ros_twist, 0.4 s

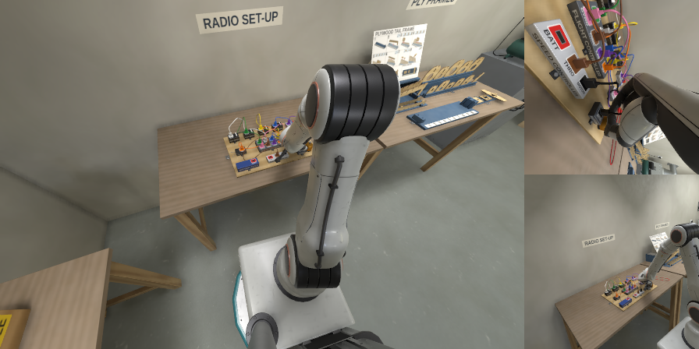R 610 -239 50, 6 -67 -74, 99 10 0, 0, tips 23 55 155, 26 78 158, 9 63 90, -14 60 80, -31 59 73. Base. Camera 12 138 714, 57 -14 -81, -25 -97 0

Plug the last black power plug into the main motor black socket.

twist: {linear: {x: 0.005, y: -0.001, z: 0.006}, angular: {x: 0.00, y: 0.00, z: 0.00}}
gripper: {position: 0.000}
thumb: {thumb_x: -0.004, thumb_y: -0.024, thumb_z: 0.014}
index: {index_x: -0.006, index_y: 0.022, index_z: 0.017}
middle: {middle_x: 0.000, middle_y: 0.002, middle_z: -0.001}
ring: {ring_x: -0.002, ring_y: 0.004, ring_z: -0.002}
little: {little_x: 0.000, little_y: 0.000, little_z: 0.000}
cmd_vel: {linear: {x: 0.000, y: 0.000}, angular: {z: 0.000}}
